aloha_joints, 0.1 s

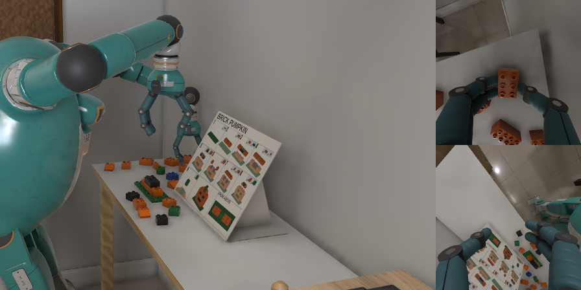R joints 85 96 -49 126 113 -98 -103, 338 -307 325, 1 1 -100, -92 39 0, 56, tips 0 -37 146, 12 36 147, -12 36 147. L joints 69 68 -77 62 -84 67 -1, 520 479 21, -1 1 -100, 99 -15 -1, 27, tips 0 22 145, 12 -23 146, -12 -23 146. Torso joints 470. Base. Camera 162 -1742 681, 20 94 -26, 98 -20 4
[1.210, 1.194, -1.352, 1.080, -1.466, 1.171, -0.021, 0.22, 0.000, 0.022, 0.145, 0.012, -0.023, 0.146, -0.012, -0.023, 0.146, 1.480, 1.677, -0.850, 2.199, 1.976, -1.710, -1.791, 0.45, 0.000, -0.037, 0.146, 0.012, 0.036, 0.147, -0.012, 0.036, 0.147, 0.470, 0.000, 0.000, 0.000]

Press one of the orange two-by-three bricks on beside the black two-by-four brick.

[1.224, 1.229, -1.351, 1.150, -1.474, 1.185, 0.031, 0.10, 0.000, 0.014, 0.143, 0.012, -0.017, 0.145, -0.012, -0.017, 0.145, 1.480, 1.677, -0.851, 2.199, 1.976, -1.710, -1.791, 0.45, 0.000, -0.037, 0.146, 0.012, 0.036, 0.147, -0.012, 0.036, 0.147, 0.470, 0.000, 0.000, 0.000]
